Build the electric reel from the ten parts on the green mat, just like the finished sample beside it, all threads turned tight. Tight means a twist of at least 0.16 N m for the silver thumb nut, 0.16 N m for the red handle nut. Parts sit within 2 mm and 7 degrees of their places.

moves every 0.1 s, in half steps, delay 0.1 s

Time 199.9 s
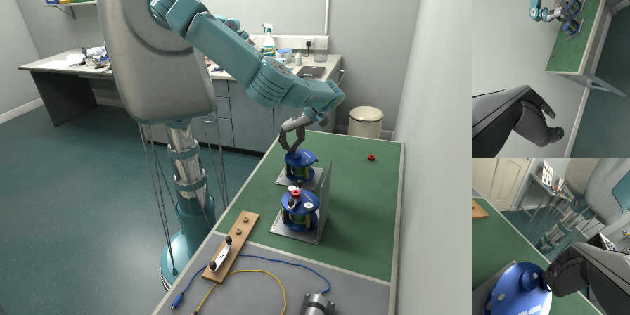C533 R533641480498600499407498538000t524550618i520554624m509560624e512565432 L515613627525594524431500572011t516472624i516435625m506457574e422547650

Rt492474506i502515503m500507501
Rt491473506i502513503m499508501
Rt489474506m499507501
Rt494488502i501502500
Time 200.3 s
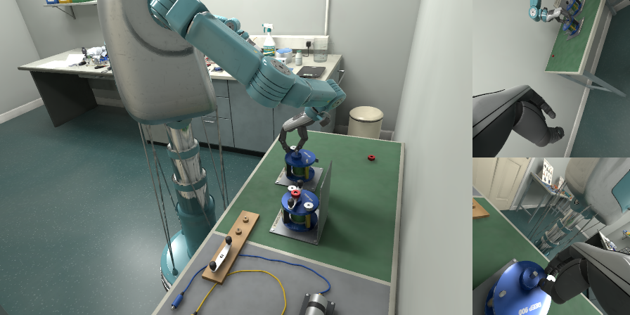C533 R534641480499600500408499538022t519530622i523568627m507567625e512565432 L515613627525594524431500572011t516472624i516435625m506457574e422547650

Rt499499501m499500500
Rt502504500i500499499m500499500
Rt502505500m500498500
hold
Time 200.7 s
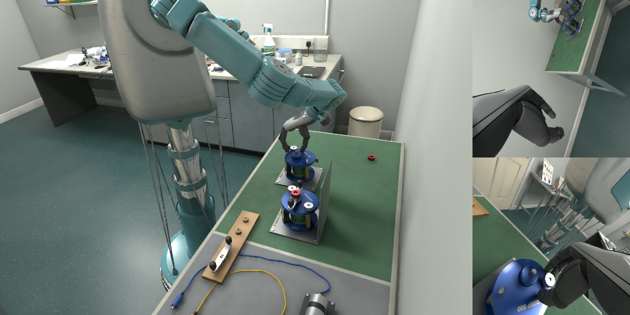C533 R534641481499600500408499538032t514522624i523569626m506569626e512565432 L515613627525594524431500572011t516472624i516435625m506457574e422547650

hold
Ri500499500
R500500502500496500500t500501501
R500500504500482498500
R499498506500464498500t500501500
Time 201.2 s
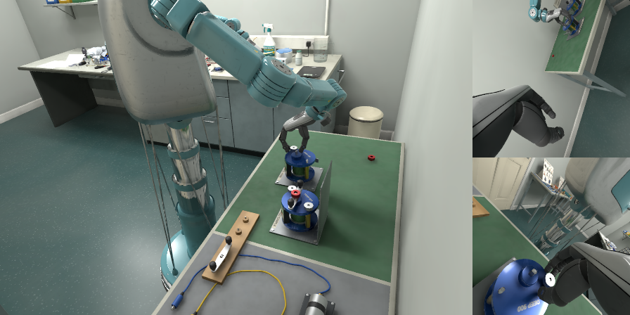C533 R534641481499600500407499537028t515525624i523568626m506568626e513565432 L516613627525594524431500572011t516472624i516435625m506457574e422547650

R500500504500448500500
R500500502500440500500
R500500500500436500500
R500500500500440500500
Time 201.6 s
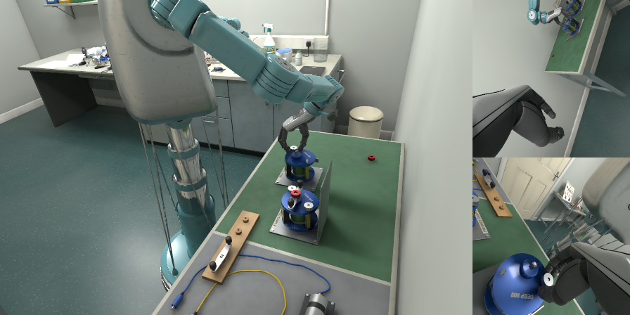C533 R534641482500600500400500504027t515526624i523568626m506568626e516565439 L516613627525594524431500572011t516472624i516435625m506457574e422547650

R498500500500462500500
R498500500500482500500
R498500500
hold
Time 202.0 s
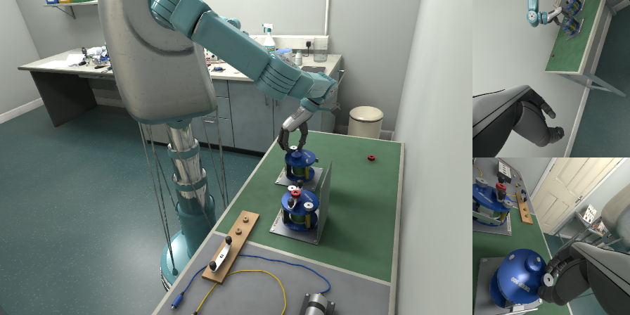C533 R534641481500600500404500474027t515526624i523568626m506568626e517565442 L516613627525594524431500572011t516472624i516435625m506457574e422547650

hold
R500500498t500503500i500494499m500495499
Rt500505500i500493499
Ri500494500m500495500
Rt500501500i500495500m500496500
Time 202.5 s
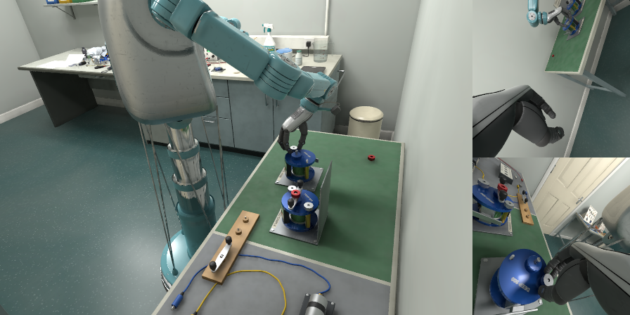C533 R534641481500600500404500473021t515528624i523563625m506564625e517565442 L516613627525594524431500572011t516472624i516435625m506457574e422547650

Rt500499500i500495500m500501500
Rt501515495i499494497m500494497
R502500500500508500500t503531488i498487494m499487494
R502500502500516500500t504533487i497486494m499486494
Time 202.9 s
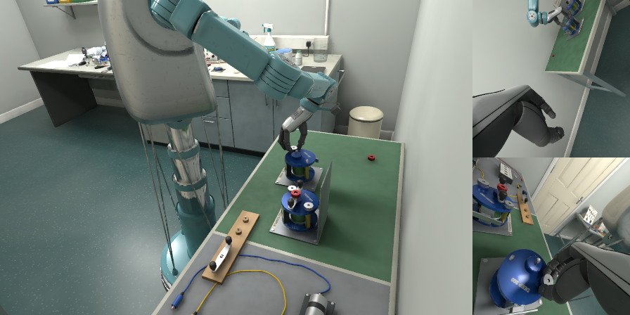C533 R534641481500600500403500474016t515530624i524560625m506562625e517565442 L516613627525594524431500572011t516472624i516435625m506457574e422547650

R502500502500528500500t503528489i498487495m499488494
R502500504500536500500t504529488i497486495m500486494
R501500506500546500500t505532485i497484493m500484492
R502500504500548500500t506535483i496482493m499481491
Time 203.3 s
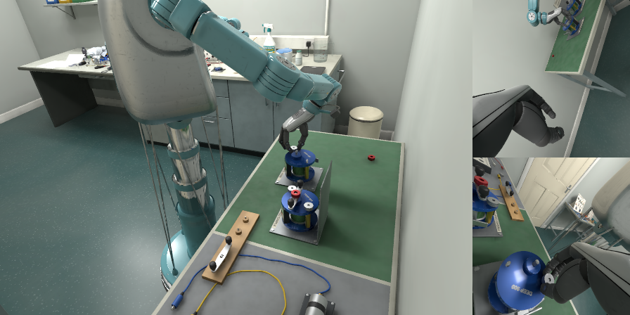C533 R535641481500600499400500495014t513532624i524559625m506563625e516565441 L516613627525594524431500572011t516472624i516435625m506457574e422547650

R502500504500532500500t508537482i496481492m498480490
R501498506502514498500i496482492m499479490
Rt511536482
hold
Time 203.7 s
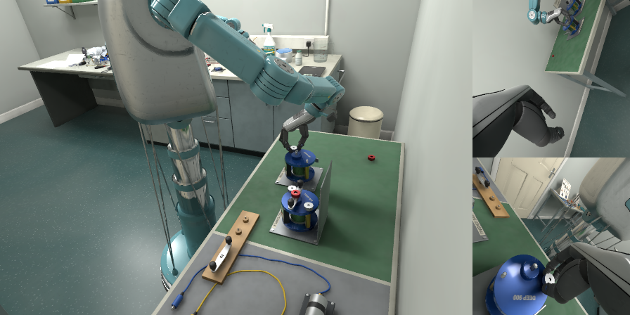C533 R535641481500600499401500515012t511533623i524559625m503561625e514566437 L516613627525594524431500572011t516472624i516435625m506457574e422547650

R501500506500504500500
R501500506500526500500e496494485
R502498504502548498500t511536482i496480491
R502498504502538498500
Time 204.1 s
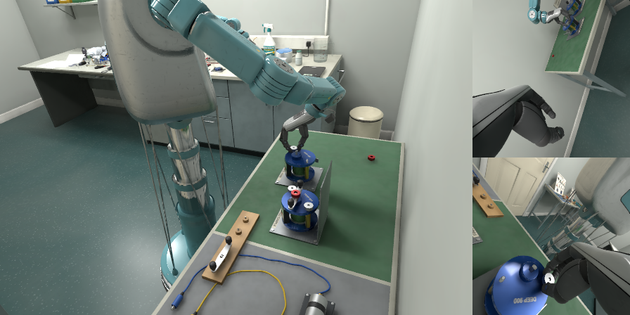C533 R535641481499600499404500527012t511533623i524559625m504562625e514565436 L516613627525594524431500572011t516472624i516435625m506457574e422547650

hold
R503498506500504500500
Rt513536481
R500500500500500500500
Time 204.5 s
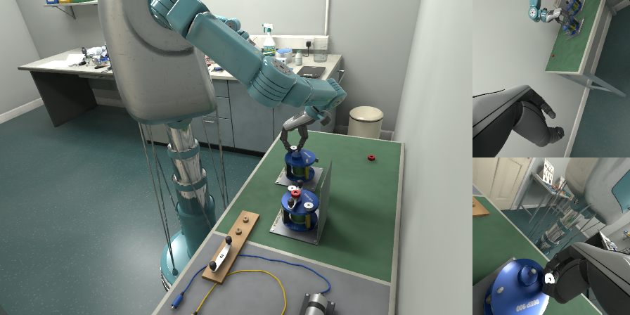C533 R534641481499600499407500538012t511533623i525559625m504562625e512565432 L516613627525594524431500572011t516472624i516435625m506457574e422547650

hold
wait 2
Rt512531485i496483492m501482491
Rt506514496i498493498m501492497
Rt500499500i500501500m499500500
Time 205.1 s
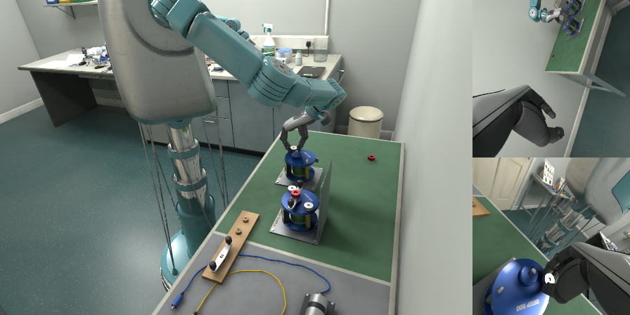C533 R534641481499600499407499537012t511533623i525559625m504562625e512565433 L516613627525594524431500572011t516472624i516435625m506457574e422547650

Rm499501500
Rt500499500i500502500m500501500
Rt501499500i500502500m500502500
Rt501496500i500505500m500504500
Rt503494500i499506500m501506500
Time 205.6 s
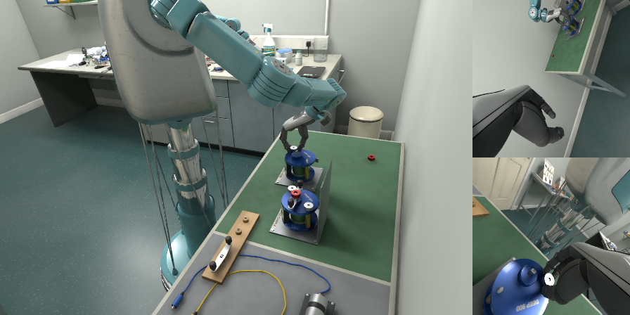C533 R534641481499600499407500537018t510530623i525562625m504565625e512565432 L516613627525594524431500572011t516472624i516435625m506457574e422547650

R500500500t504496501i499505500m502504500
Rm502500500
Ri499501500
hold
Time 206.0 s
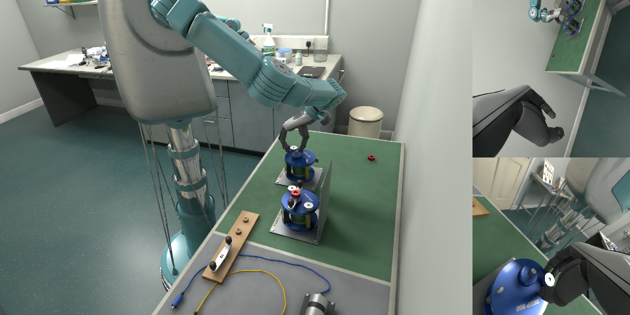C533 R534641481499600499407500538028t514525624i524568625m506569625e512565432 L516613627525594524431500572011t516472624i516435625m506457574e422547650

Rt501500500
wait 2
R502482502
R502466504502502498500
R502460502500510498500
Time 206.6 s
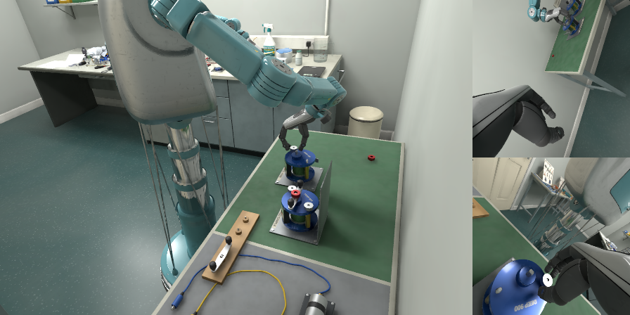C533 R535639481500600499407500538027t515526624i524568625m506568625e513564432 L516613627525594524431500572011t516472624i516435625m506457574e422547650

R502466498500518500500
R505468494500526502500
R507470491500534502500
R510470487500538500500
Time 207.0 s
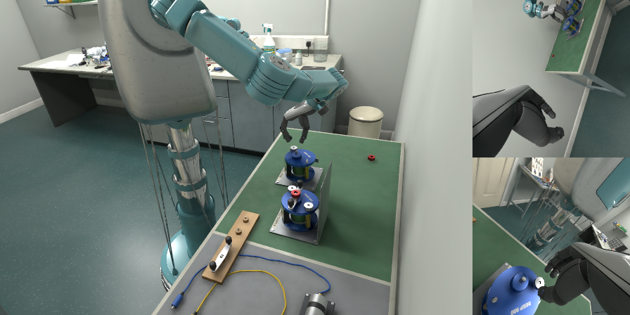C533 R535631481500600499414500551027t515526624i524568625m506568625e511561427 L516613627525594524431500572011t516472624i516435625m506457574e422547650

R512472483500538500500
R514474481502538500500
R516476482502538500500
R516480480500538500500
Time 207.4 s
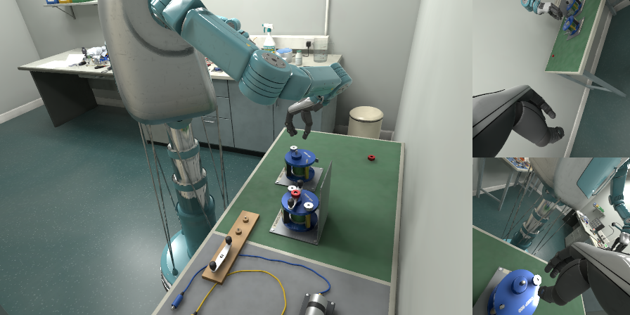C533 R538625477500600500432500573027t515526624i524568625m506568625e508557419 L516613627525594524431500572011t516472624i516435625m506457574e422547650

R516480480500538500500
R517480478500538500500
R517480476500538500500
R517482476500536500500
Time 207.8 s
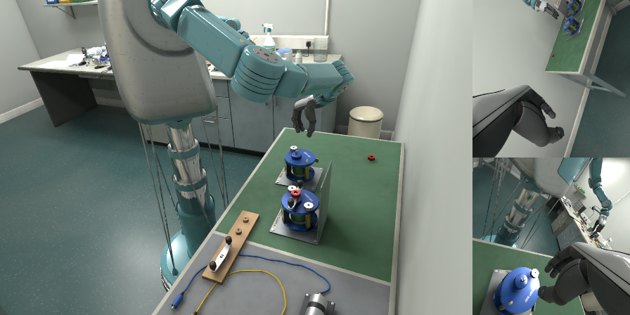C533 R542621473500600500455500590027t515525624i524568625m506568625e504553412 L516613627525594524431500572011t516472624i516435625m506457574e422547650

R519482478500536500500
R519484476500538500500
R519484476500538500500
R517484476500538500500
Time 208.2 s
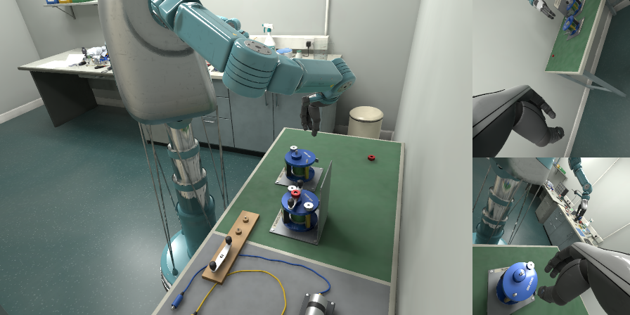C533 R546617468500600500482500598027t515525624i524568625m506568625e500548406 L516613627525594524431500572011t516472624i516435625m506457574e422547650

R519484476500538498500
R519484476500538498500
R519486476500538500500
R519486476500538500500
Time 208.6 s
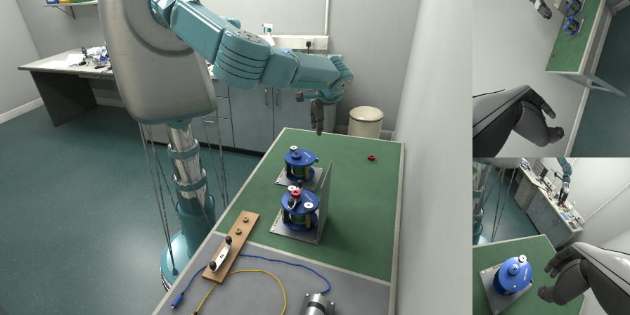C533 R550614463500600500510500600027t515525624i524568625m506568625e496541401 L516613627525594524431500572011t516472624i516435625m506457574e422547650

R519486474500538500500
R519486474500538500500
R519486476500538500500
R519486476500536500500
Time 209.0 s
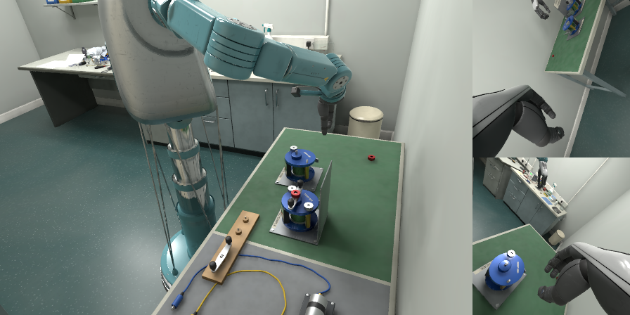C533 R554611457500600500538500593027t515525624i524568625m506568625e493535398 L516613627525594524431500572011t516472624i516435625m506457574e422547650

R519486476500536500500
R519486474500538500500
R519486476500538500500
R521486476500538500500
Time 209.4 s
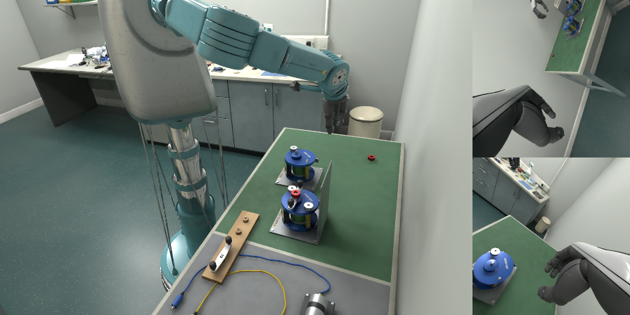C533 R558608452500600500561500579027t515525624i524568625m506568625e491530396 L516613627525594524431500572011t516472624i516435625m506457574e422547650

R521486476500538500500
R519488474500538500500
R519488474500540498500
R519488474500540498500
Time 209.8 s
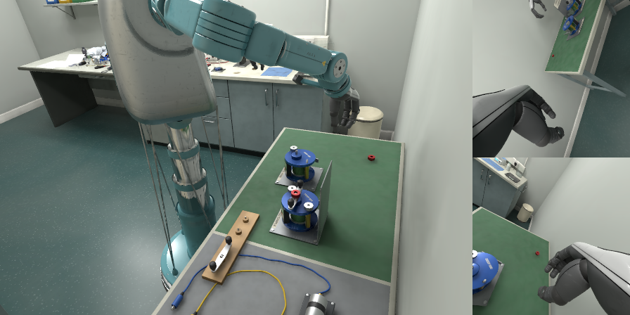C533 R562605447500600500581500559027t515525624i524568625m506568625e490527396 L516613627525594524431500572011t516472624i516435625m506457574e422547650

R521488474500538500500
R521490474500538500500
R521490474500538500500
R521492474500538500500
